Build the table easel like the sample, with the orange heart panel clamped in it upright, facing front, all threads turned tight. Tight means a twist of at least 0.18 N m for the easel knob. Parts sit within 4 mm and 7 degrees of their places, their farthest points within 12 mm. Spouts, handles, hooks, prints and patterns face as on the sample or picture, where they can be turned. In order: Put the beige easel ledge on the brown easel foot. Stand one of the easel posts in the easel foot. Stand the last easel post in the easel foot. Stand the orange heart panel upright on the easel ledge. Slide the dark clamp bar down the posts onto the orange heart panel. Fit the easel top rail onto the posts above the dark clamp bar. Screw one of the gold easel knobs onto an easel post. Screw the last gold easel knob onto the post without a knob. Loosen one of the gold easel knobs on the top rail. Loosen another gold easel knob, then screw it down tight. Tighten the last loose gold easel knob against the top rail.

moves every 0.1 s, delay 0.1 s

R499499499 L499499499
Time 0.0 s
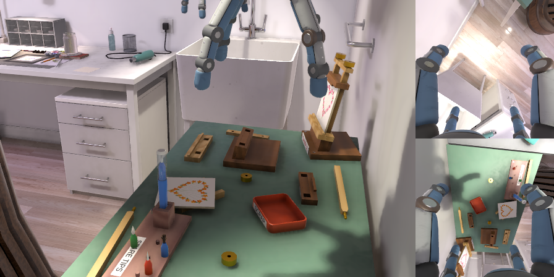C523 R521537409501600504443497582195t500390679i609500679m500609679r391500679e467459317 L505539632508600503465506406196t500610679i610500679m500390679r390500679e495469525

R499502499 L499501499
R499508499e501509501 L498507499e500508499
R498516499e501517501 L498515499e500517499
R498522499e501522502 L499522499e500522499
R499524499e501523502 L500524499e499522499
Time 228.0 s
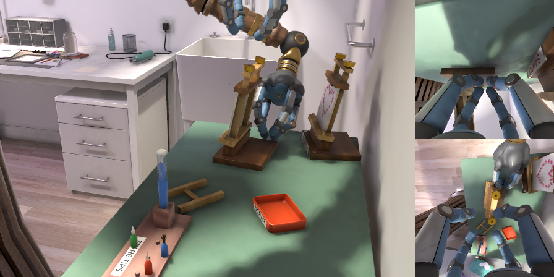C523 R524535496484598507547514413060t500460679i540500679m500540679r460500679e487489401 L541603512470567432584552515020t500520679i519500678m500481678r480500678e470505555

L504475525i509500500r491500500
L504475526m500496500
L504476524t500501500
L503478522e512484506
L502483516e512486504
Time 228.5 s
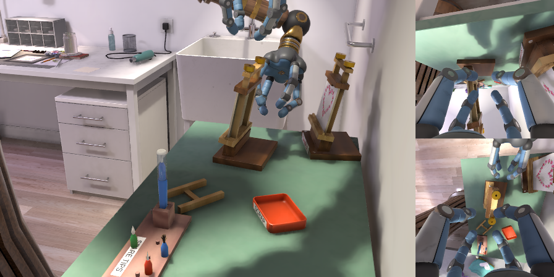C523 R524535496484598507547514413060t500460679i540500679m500540679r460500679e487489401 L545589527470567432584552515050t500535679i534500679m500465679r466500679e470498564

L501489510
L499495503
L498497500
hold
hold
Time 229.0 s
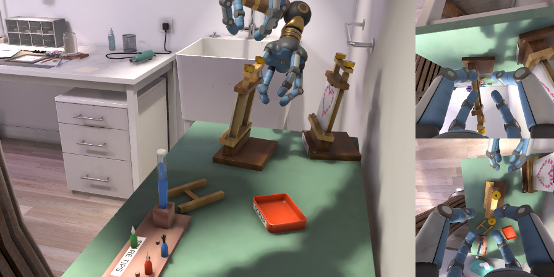C523 R524535496484598507547514413060t500460679i540500679m500540679r460500679e487489401 L546585531470567432584552515050t500535679i535500679m500465679r466500679e470496566

hold
hold
hold
hold
hold
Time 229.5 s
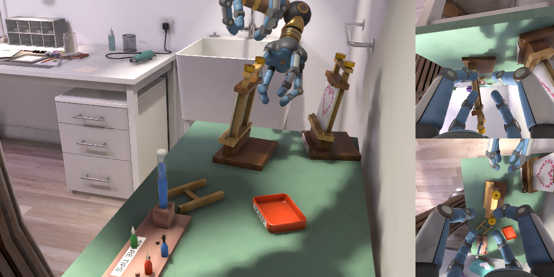C523 R524535496484598507547514413060t500460679i540500679m500540679r460500679e487489401 L545585531470567432584552515050t500535679i535500679m500465679r466500679e470496566

hold
hold
hold
hold
hold
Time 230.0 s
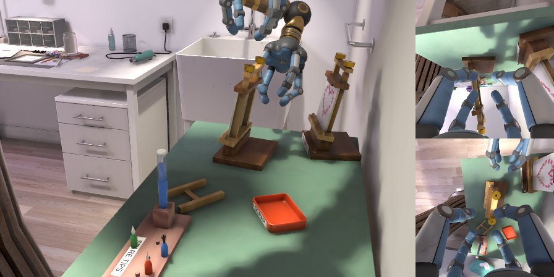C523 R524535496484598507547514413060t500460679i540500679m500540679r460500679e487489401 L545585531470567432584552515050t500535679i535500679m500465679r466500679e470496566

done
